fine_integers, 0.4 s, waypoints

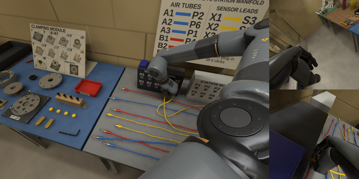R 406 -468 52, 26 -5 -96, -78 -60 -18, 7, tips 16 34 124, 24 58 125, 6 56 124, -13 40 63. L 246 523 510, 0 1 -100, -68 -73 -1, 22, tips 16 -28 124, 25 -66 124, 6 -66 124, -13 -40 66. Base. Head -35 48. Camera 114 -45 612, 55 -38 -74, -57 -82 0
40648,-46809,5182,-27171,13637,-3995,670,1624,3391,12365,2447,5811,12531,560,5611,12421,-1319,4027,6285,24610,52345,50979,-29091,11506,12,2190,1634,-2773,12358,2526,-6610,12443,560,-6617,12449,-1311,-4021,6631,0,0,0,-6099,8388

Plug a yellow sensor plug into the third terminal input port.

40820,-46856,5285,-26841,14013,-3077,0,1964,5721,11502,2352,4450,12013,560,4652,11961,-1322,4079,5857,24634,52373,50992,-29092,11506,15,2215,1640,-2751,12361,2483,-6633,12446,560,-6593,12457,-1312,-3989,6554,2,0,-1,-6097,8391
